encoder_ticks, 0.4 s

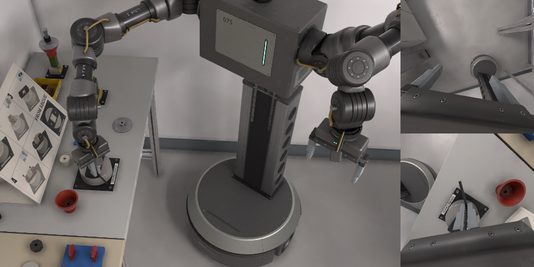R joints 89 23 -110 71 -67 6 59, 619 -238 102, 4 5 -100, 98 -17 3, 4. L joints -12 142 17 110 -66 45 134, 416 445 464, 0 0 -100, 0 -100 0, 110. Torso joints 816. Camera 1185 621 1413, -52 -39 -76, -60 80 0
3059,2315,793,2853,1291,2115,2717,4,1910,3660,2239,3298,1298,2565,3571,110,816

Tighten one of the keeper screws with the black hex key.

3041,2310,832,2821,1263,2084,2887,0,1911,3660,2238,3299,1297,2565,3571,110,816
